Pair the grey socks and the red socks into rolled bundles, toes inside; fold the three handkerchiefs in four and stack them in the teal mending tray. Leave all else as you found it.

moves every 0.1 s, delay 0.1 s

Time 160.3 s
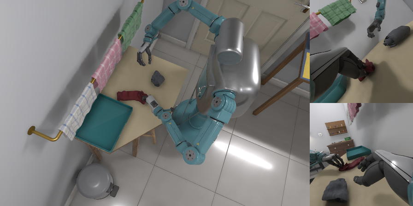C566 R519832463532555423413485454027t515526624i521567625m504568625e575766532 L520849404462580546552560439000t515466626i521450625m503452626e581804305

L500490501491500492500
L500487500487500489500
L500488498486500488500
L501489498487500488500
L502489498488499489500
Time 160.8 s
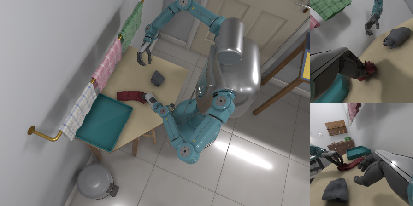C566 R519832463532555423413485454027t515526624i521567625m504568625e575766532 L520845404472591532559542431000t515466626i521450625m503452626e569789306

L502490498489499490500
L502490498489499490500
L502491499489499490500
L502491499490499490500
L501492499490499490500
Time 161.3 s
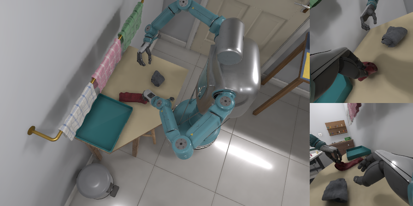C566 R519832463532555423413485454027t515526624i521567625m504568625e575766532 L522840402489599511565516426000t515466626i521450625m504452626e560775310

L500494500489499489500
L500495501489498489500
L500495501490498490500
L500495500490498490500
L500495500490499490500
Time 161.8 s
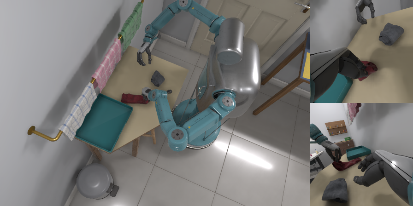C566 R519832463532555423413485454027t515526624i521567625m504568625e575766532 L523837401507599492567490427000t515466626i521450625m504452626e552766318

L500496501493499493500
L500498501
hold
hold
hold
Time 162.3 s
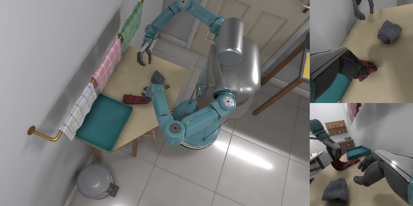C566 R519832463532555423413485454027t515526624i521567625m504568625e575766532 L523835400517597482567476430000t515466626i521450625m504452626e549763323

hold
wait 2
L495500502496496496500
L490500504493492492500
L488500506491490491500
L488500505492490491500
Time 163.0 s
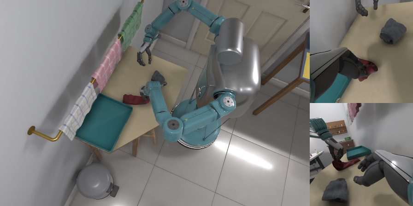C566 R519832463532555423413485454027t515526624i521567625m504568625e575766532 L521835401525594478570467436000t515466626i521450625m504452626e547763327

L488500504492490490500
L488502504493490490500
L488503504493490490500
L488504504493490490500
L488505503494491490500
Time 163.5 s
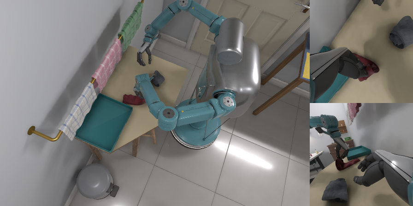C566 R519832463532555423413485454027t515526624i521567625m504568625e575766532 L515836403546584472572446456000t515466626i521451625m504452626e541763341

L488506503495491490500
L488507502495490490500
L490508501495491490500
L493508501496492491500
L495509500497492492500
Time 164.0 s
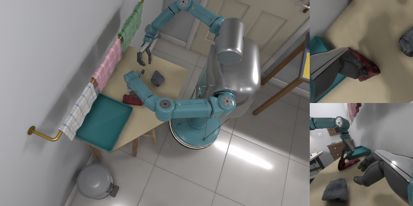C566 R519832463532555423413485454027t515526624i521567625m504568625e575766532 L510839405565571473566429474000t515466626i521451625m504452626e538768354

L496510500498493493500
L497510499498494493500
L498510499498494493500
L498510499498493492500
L498510500498494492500
